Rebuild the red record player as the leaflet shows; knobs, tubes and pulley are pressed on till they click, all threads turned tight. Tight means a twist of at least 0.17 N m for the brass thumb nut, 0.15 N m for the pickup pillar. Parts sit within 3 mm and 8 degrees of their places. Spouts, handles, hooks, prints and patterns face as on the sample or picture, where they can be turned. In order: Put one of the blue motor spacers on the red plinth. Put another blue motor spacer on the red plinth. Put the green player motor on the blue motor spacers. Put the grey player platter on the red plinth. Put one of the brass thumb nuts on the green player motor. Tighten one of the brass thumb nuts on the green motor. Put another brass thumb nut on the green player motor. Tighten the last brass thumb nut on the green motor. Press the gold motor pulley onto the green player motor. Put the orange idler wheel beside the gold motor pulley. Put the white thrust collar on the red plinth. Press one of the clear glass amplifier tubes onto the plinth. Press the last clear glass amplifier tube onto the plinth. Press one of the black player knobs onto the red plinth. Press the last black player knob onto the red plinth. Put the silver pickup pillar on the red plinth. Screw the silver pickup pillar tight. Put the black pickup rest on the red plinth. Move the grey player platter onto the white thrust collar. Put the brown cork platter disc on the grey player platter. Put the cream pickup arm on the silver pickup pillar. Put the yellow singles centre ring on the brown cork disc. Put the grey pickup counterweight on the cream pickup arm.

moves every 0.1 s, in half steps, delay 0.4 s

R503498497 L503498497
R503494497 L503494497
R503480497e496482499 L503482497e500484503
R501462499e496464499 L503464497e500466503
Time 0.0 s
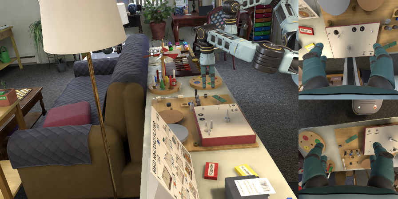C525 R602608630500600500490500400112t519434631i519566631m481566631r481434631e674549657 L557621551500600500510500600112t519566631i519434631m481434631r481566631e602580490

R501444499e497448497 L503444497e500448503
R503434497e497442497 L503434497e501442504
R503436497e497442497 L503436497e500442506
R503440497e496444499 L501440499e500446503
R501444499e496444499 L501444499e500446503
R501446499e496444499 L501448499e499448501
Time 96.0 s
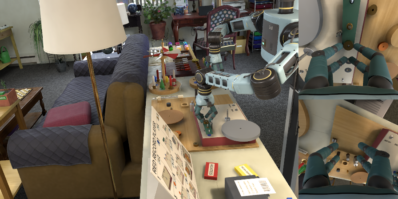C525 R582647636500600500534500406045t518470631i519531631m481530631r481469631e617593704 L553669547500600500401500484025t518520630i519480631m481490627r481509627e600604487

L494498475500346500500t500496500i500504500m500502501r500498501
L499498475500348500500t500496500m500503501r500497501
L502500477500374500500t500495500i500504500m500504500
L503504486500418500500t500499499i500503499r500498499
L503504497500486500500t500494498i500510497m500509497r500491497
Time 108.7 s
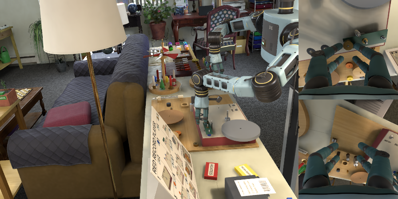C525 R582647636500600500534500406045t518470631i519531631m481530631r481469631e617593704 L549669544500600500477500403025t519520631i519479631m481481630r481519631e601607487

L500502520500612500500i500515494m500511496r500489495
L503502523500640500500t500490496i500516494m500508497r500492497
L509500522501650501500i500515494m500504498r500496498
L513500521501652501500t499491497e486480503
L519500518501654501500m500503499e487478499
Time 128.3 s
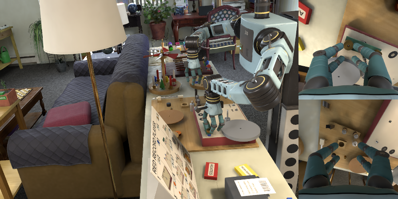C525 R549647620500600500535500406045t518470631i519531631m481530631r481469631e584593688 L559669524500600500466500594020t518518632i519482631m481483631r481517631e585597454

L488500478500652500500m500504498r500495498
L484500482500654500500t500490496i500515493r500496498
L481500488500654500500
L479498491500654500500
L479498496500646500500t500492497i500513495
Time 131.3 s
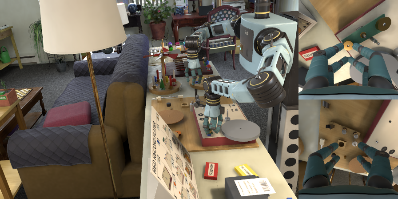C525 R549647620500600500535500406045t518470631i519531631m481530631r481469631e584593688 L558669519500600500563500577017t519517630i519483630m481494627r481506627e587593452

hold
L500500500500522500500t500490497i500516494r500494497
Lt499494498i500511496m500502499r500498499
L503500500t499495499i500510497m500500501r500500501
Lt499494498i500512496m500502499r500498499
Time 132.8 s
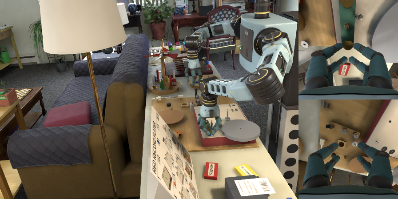C525 R549647620500600500535500406045t518470631i519531631m481530631r481469631e584593688 L555669517500600500600500507026t519520630i519478631m481490628r481510628e586591452

L510500524500346500500t500496501i500504501m500501502r500499502
L505498524500346500500i500504500m500502501r500498501
L502500518500372500500t500496500i500505500m500504500r500496500
L499502513500418500500i500504499m500503499r500497499
L501504501499486501500t500493497i500511496m500510496r500490496
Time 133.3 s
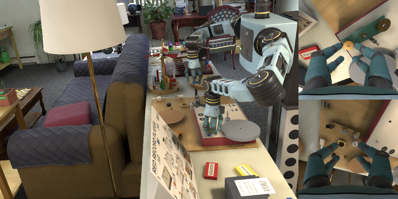C525 R549647620500600500535500406045t518470631i519531631m481530631r481469631e584593688 L558669520500600500543500590026t519521631i519479631m481481630r481519630e587593452

L504504490500558500500t500489496i500516494m500515494r500486494
L504502482500612500500t500494498i500509497m500506498r500494498
L501502476500640500500t500494498i500510496m500503499r500497499
L495500476500650500500t500492497i500512495m500502499r500498499e507478490
L491500478500652500500i500514494m500504498r500495498e503476491
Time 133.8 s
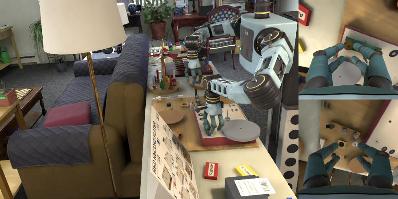C525 R549647620500600500535500406045t518470631i519531631m481530631r481469631e584593688 L559669524500600500469500595019t519518631i519483631m481486630r481514630e585597454

L485500480500654500500t499490496i500516493m500506497r500494497
L483500483500654500500i500517493m500507497r500493497
L480500489500654500500
L479500493500654500500t500490496m500506497
L483498498500628500500t500495498i500509497m500503499r500497499
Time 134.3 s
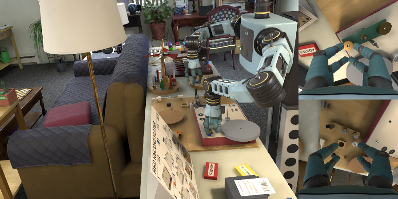C525 R549647620500600500535500406045t518470631i519531631m481530631r481469631e584593688 L558669520500600500545500589018t519517630i519483630m481493627r481507627e587593452

L490496499500582500500t500501500i500501500m500499500r500501500
L501496499500514500500t500503500i500498500m500498500r500502500
L513496498500442500500t500504500i500497500m500496500r500504500
L521498501500388500500m500497500r500503500e508502497
L523498505499360501500t500500501e506502497
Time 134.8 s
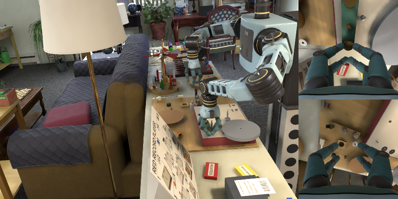C525 R549647620500600500535500406045t518470631i519531631m481530631r481469631e584593688 L554669517500600500600500494017t518517630i519483630m481494627r481506627e586591452

L524498509499350501500t500499500
L522500515500348500500
L519498518500346500500t500501500m500493502r500507502
L515500522500346500500i500499500m500491503r500509503
L510500524500346500500t500497501i500504501m500496504r500504504
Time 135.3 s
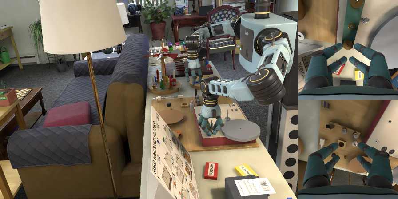C525 R549647620500600500535500406045t518470631i519531631m481530631r481469631e584593688 L555669518500600500596500527025t518521630i519480631m481490627r481510627e587591451

L505500524500346500500i500504500
L500500520500372500500t500496500i500504500m500501501r500499501
L500502511500418500500t500499499i500503499m500502499r500498499
L501504501500488500500t500494497i500510496m500508496r500492496
L504502490500560500500t500489495i500516493m500515493r500485493e500486494
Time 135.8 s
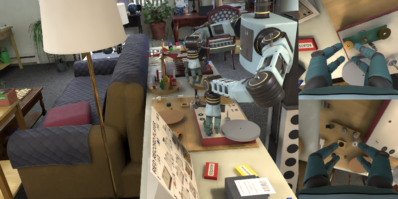C525 R549647620500600500535500406045t518470631i519531631m481530631r481469631e584593688 L559669521500600500522500597024t518520631i519480631m481483630r481517630e586594453

L504502482500612500500t500488495i500517492m500515493r500485493
L501500476500640500500t500488496i500518493m500511495r500489495
L495500476500650500500m500508497r500492497
L491500478500652500500
L485500480500654500500
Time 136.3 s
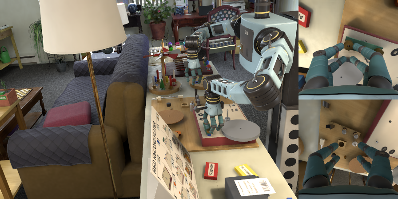C525 R549647620500600500535500406045t518470631i519531631m481530631r481469631e584593688 L559669523500600500478500598018t518517630i519483630m481491628r481509628e585596454

L483500483500654500500
L480500489500654500500e492484500
L479500493500652500500e486484503
L482500499500628500500
L489500500500582500500
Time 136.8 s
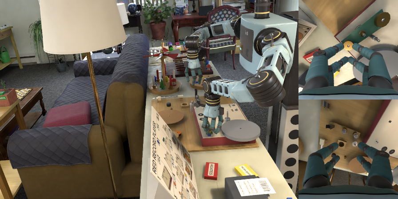C525 R549647620500600500535500406045t518470631i519531631m481530631r481469631e584593688 L557669519500600500571500570017t519517630i519484630m481494627r481506627e587592452

hold
hold
hold
hold
L503498500t500492498i500514495m500506498r500494498
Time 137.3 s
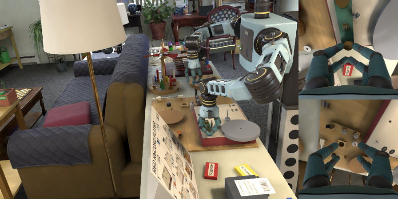C525 R549647620500600500535500406045t518470631i519531631m481530631r481469631e584593688 L553669518500600500599500483017t519516630i519483630m481494627r481506627e585590452

L504496499500492500500t500497499i500505498m500502499r500498499
L511494500500452500500t500501500i500499500m500499500r500501500
L518496501500406500500t500503500i500497500m500497500r500503500
L523498502500370500500t500504500i500497500m500497500r500503500
L526500505500354500500r500503500
L523500511500350500500t500500499m500498500
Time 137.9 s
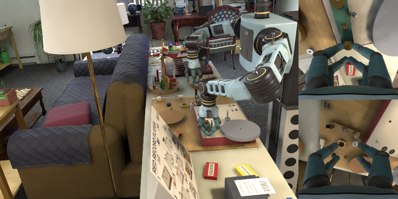C525 R549647620500600500535500406045t518470631i519531631m481530631r481469631e584593688 L553669518500600500598500478018t519517630i519483631m481494628r481506628e585590452

L520500517500348500500t500499500m500492502r500508502e499514504
L516498521500348500500t500500501m500490502r500509502e493514507
L512498522500346500500t500498501i500504500m500496503r500504503e489512509
L508500524500346500500t500497501m500499502
L503500523500354500500t500496500i500504500
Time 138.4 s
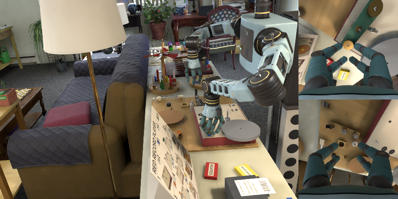C525 R549647620500600500535500406045t518470631i519531631m481530631r481469631e584593688 L557669518500600500583500556026t519521630i519479631m481490628r481510628e587592452

L500502517500394500500t500499500i500501500
L499504507499448501500t500495498i500508497m500507497r500493497
L503504494499524501500t500490496i500516494m500514494r500486494
L504504484500588500500t500488495i500519492m500516492r500484492
L501502476500630500500t500487495i500519492m500513494r500487494
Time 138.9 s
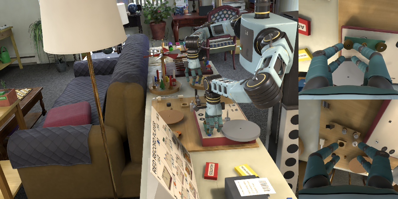C525 R549647620500600500535500406045t518470631i519531631m481530631r481469631e584593688 L559669523500600500491500600021t518518631i519481631m481484631r481516631e585595453

L497502475500648500500i500519493m500509497
L492500476500652500500t500488496m500508497r500492497
L487500479500652500500
L484500482500652500500e497480497
L481500488500652500500
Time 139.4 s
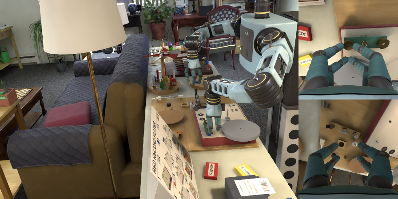C525 R549647620500600500535500406045t518470631i519531631m481530631r481469631e584593688 L559669521500600500515500599017t518517630i519483630m481494627r481506627e586595453

L480502492500654500500t500489496i500517493m500507497r500493497
L479500496500646500500t500492498i500513496m500505498r500495498
L486498500500606500500t500497499i500505498m500502499r500498499
L494496500500552500500t500501500i500499500m500499500r500501500
L507496498500476500500t500503500i500497500m500497500r500503500
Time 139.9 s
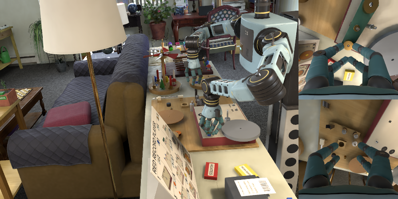C525 R549647620500600500535500406045t518470631i519531631m481530631r481469631e584593688 L556669518500600500590500544017t519517630i519483631m481494627r481506627e587591452

L517498500500412500500t500504500i500497500m500496500r500504500
L524498504500370500500
L526498508500354500500t500501500e504508501
L524500512500348500500m500493502r500507502e500508503
L519500515500348500500m500492502r500509502
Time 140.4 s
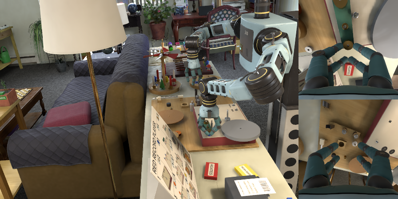C525 R549647620500600500535500406045t518470631i519531631m481530631r481469631e584593688 L554669517500600500599500490023t519519631i519480631m481492628r481508628e585590452

L516500521500346500500t500501500m500491502r500509502
L512498522500346500500t500496501i500505500m500499502r500501502
L508500524500346500500
L503500523500356500500t500496500
L500502517500394500500t500498499i500503499m500502499r500498499
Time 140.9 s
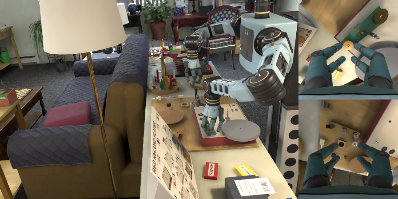C525 R549647620500600500535500406045t518470631i519531631m481530631r481469631e584593688 L558669519500600500561500579026t519521631i519479631m481484629r481516629e587592452

L500504508500448500500t500493497i500511496m500509496r500491496
L503504494500524500500t500489495i500518492m500515493r500485493
L504502484500588500500t500488495i500518492m500514493r500486493e503480491
L502502477500630500500t500487496i500519493m500510496r500489496
L497500475500648500500t500488496r500493497
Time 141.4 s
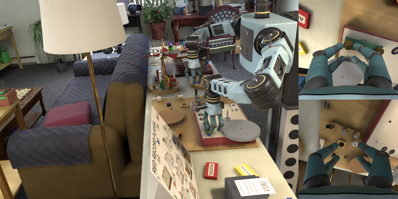C525 R549647620500600500535500406045t518470631i519531631m481530631r481469631e584593688 L559669523500600500475500597021t518518631i519482631m481484631r481516631e585596454

L492500476500652500500
L488500478500652500500i500519492r500493497
L484500482500652500500
L481500488500652500500
L480500492500654500500
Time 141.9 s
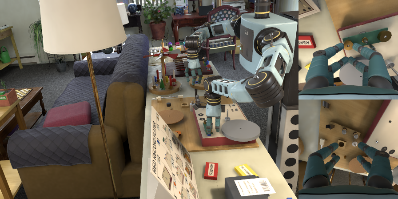C525 R549647620500600500535500406045t518470631i519531631m481530631r481469631e584593688 L559669521500600500526500597017t519517630i519483630m481494627r481506627e586594453

L479500496500646500500e482486507
L486500500500606500500e483488506
L493500502500560500500t500489496i500518492m500506497r500494497e489496506
hold
hold
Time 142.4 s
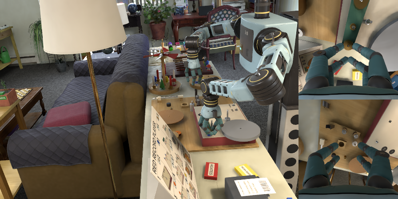C525 R549647620500600500535500406045t518470631i519531631m481530631r481469631e584593688 L555669517500600500599500514017t519517630i519483630m481494627r481506627e586591452

hold
hold
L503498500t500495499i500509497m500503499r500497499
L504496499500492500500t499500500i500500501m500500501r500499500
L511496500500452500500t500502500i500498500m500498500r500502500
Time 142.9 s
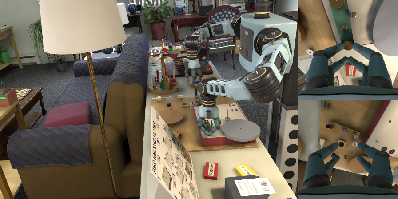C525 R549647620500600500535500406045t518470631i519531631m481530631r481469631e584593688 L553669518500600500597500478017t519516630i519483630m481494627r481506627e585590452

L518496501500406500500t500504500i500497500m500496500r500504500
L523498502500370500500
L524500507500354500500
L523500511500350500500t500499500m500495501r500505501e501508501
L520500517500348500500t500500501m500492502r500508502
L517500519500348500500t500501500m500491503r500509503
L512500522500346500500t500496500i500505500m500498503r500502503
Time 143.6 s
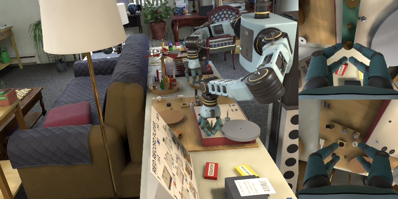C525 R549647620500600500535500406045t518470631i519531631m481530631r481469631e584593688 L555669518500600500598500517025t519520631i519479631m481491627r481509627e586591452

L508500524500346500500t500495500
L503500523500354500500r500498501
L500502517500394500500t500498499i500504499m500503499r500497499
L500504508500448500500t500493497i500512496m500510496r500490496
L503504494500524500500t500489495i500517493m500515493r500485493
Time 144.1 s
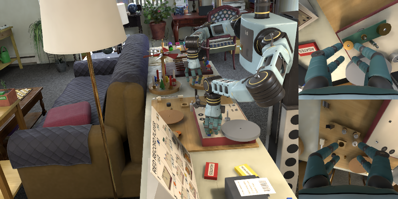C525 R549647620500600500535500406045t518470631i519531631m481530631r481469631e584593688 L559669521500600500533500594024t519520631i519480631m481482630r481518630e586593452

L504502484500588500500i500517493
L502502477500630500500i500517493m500508496r500492496e507476490
L498500476500646500500t500490496
L492500476500652500500i500517493
L488500478500652500500
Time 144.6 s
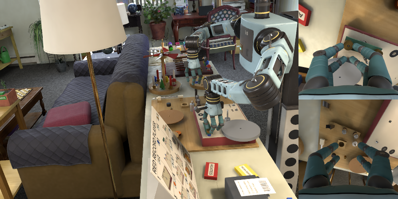C525 R549647620500600500535500406045t518470631i519531631m481530631r481469631e584593688 L559669524500600500472500596018t519517630i519483631m481492628r481508628e585596454

L484500482500654500500
L481500488500654500500
L480500492500654500500
L479500496500646500500t500492498i500513495m500505498r500496498e483488506
L486498500500606500500t500498499i500505498m500502499r500498499
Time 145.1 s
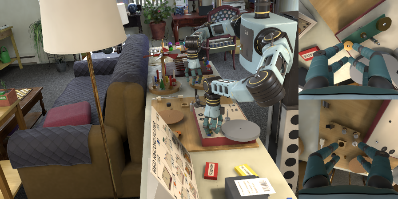C525 R549647620500600500535500406045t518470631i519531631m481530631r481469631e584593688 L558669519500600500563500577017t519517630i519483630m481494627r481506627e587592452

L494496500500552500500t500501500i500499500m500499500r500501500
L507496498500474500500t500504500i500497500m500497500r500503500
L517496500500412500500m500497500r500503500
L524498504500370500500
L524498507499354501500t500499500
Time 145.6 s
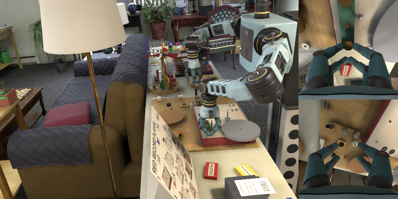C525 R549647620500600500535500406045t518470631i519531631m481530631r481469631e584593688 L553669517500600500599500487018t519517630i519483631m481494627r481506627e585590452

L523500511500350500500t500499500m500494501r500505501
L520500517500348500500t500500501i500499500m500492503r500508503e497514506
L517500519500346500500t500502501m500491503r500509503e493514507
L513498524500346500500t500497501i500504500m500498503r500503503e487514510
L508498524500346500500
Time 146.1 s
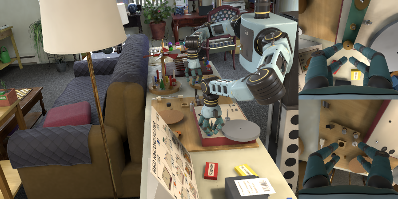C525 R549647620500600500535500406045t518470631i519531631m481530631r481469631e584593688 L556669518500600500593500537024t519520630i519480631m481490627r481510627e587591452

L502500524500354500500t500495500
L500502517500394500500t500498499i500502499m500502499r500498499
L500504508500448500500t500493497i500510496m500509496r500491496
L503504494500526500500t500489495i500517493m500515493r500485493
L504502484500588500500t500488496i500518493m500515494r500485494
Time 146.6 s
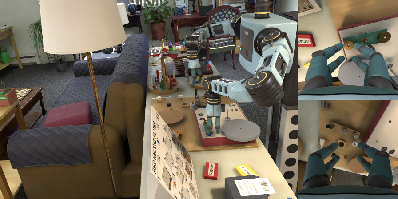C525 R549647620500600500535500406045t518470631i519531631m481530631r481469631e584593688 L559669522500600500512500599021t519519631i519481631m481483631r481517630e586594453

L502502477500630500500t500488496i500518493
L498502476500646500500
L492500476500652500500i500518493
L488500478500652500500e503476491
L484500482500654500500
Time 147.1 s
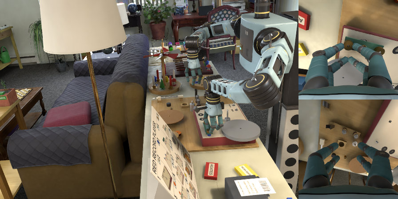C525 R549647620500600500535500406045t518470631i519531631m481530631r481469631e584593688 L559669523500600500486500599017t519517630i519483630m481494627r481506626e585595454

L480500486500654500500
L479500491500654500500
L479500496500646500500
L484500499500606500500
Lt500490496i500517493m500506497r500494497
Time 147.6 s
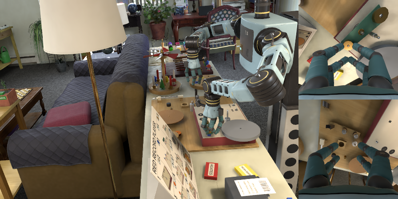C525 R549647620500600500535500406045t518470631i519531631m481530631r481469631e584593688 L558669519500600500571500570017t519516630i519483630m481494627r481506627e587591452

hold
hold
L503500500
hold
Lt500495498i500509497m500503498r500497498
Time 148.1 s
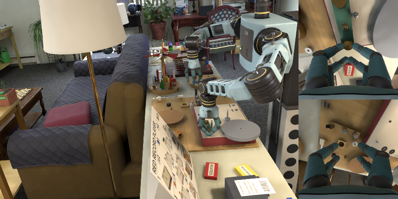C525 R549647620500600500535500406045t518470631i519531631m481530631r481469631e584593688 L553669517500600500598500480017t519516630i519483630m481494627r481506627e585590452

L503496500t500500501i500501500m500501500r500499500
L507496498500476500500t500502500i500498500m500498500r500502500
L514496500500430500500t500504500i500496500m500496500r500504500
L521498501500386500500
L524500504500360500500t500502500e507506498
L524500509500350500500i500501500m500493502r500506502e503506500
L522500515500348500500i500501500m500491503r500508503
L519500518500346500500t499501500m500491503r500509503
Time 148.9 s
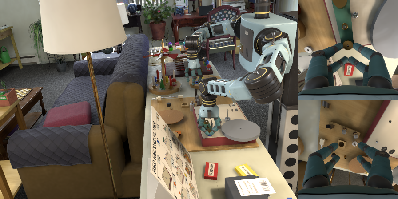C525 R549647620500600500535500406045t518470631i519531631m481530631r481469631e584593688 L554669517500600500599500490023t519519630i519480631m481492627r481508627e585590452

L515500522500346500500i500499500m500493502r500507502
L510500524500346500500t500496501i500503501m500501502r500499502
L505498524500348500500t500496501m500503501r500498501
L500500520500374500500i500504501r500497501
L499502513500418500500t500499499i500501499m500502499r500499499
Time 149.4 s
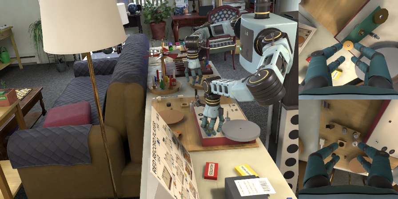C525 R549647620500600500535500406045t518470631i519531631m481530631r481469631e584593688 L558669519500600500561500579025t519521630i519479630m481483630r481517629e586592452

L501504501500486500500t500494497i500508497m500508497r500492497
L503504489500558500500t500489496i500514494m500514494r500486494e499486499
L502502480500612500500t500493498i500509497m500508497r500492497
L501500476500640500500t500493498i500510497m500505498r500495498
L497500475500650500500t500492497i500512496m500503499r500496499
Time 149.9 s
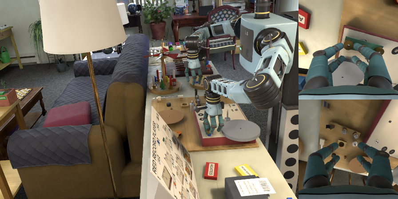C525 R549647620500600500535500406045t518470631i519531631m481530631r481469631e584593688 L559669524500600500471500596021t518519632i519482631m481484631r481517631e585596454

L491500478500652500500t500490497i500514495m500505498r500495498
L485500480500654500500t500489496i500516494m500507497r500493497
L483500483500654500500t500489496i500517493m500508496r500493496
L480500489500654500500m500507497r500493497
L479500493500652500500e485484505
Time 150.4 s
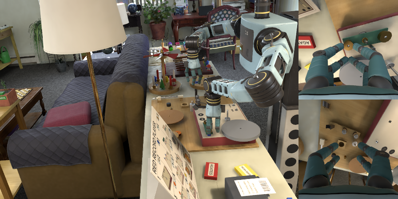C525 R549647620500600500535500406045t518470631i519531631m481530631r481469631e584593688 L559669521500600500535500593018t519517630i519483630m481493627r481507627e586593452

L482500499500628500500e485488505
L489500500500582500500
hold
Lt500491497i500514495m500504498r500496498
Lt500495499i500508498m500498501r500502501
